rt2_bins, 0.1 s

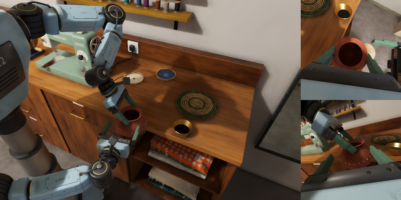R 381 137 132, -4 100 -4, 100 4 -1, 110. L 384 212 135, 57 1 -82, 2 -100 0, 89. Camera 622 -334 742, -20 72 -67, 96 27 0

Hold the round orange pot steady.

0 128 128 128 128 128 128 0 128 128 128 128 128 128 71
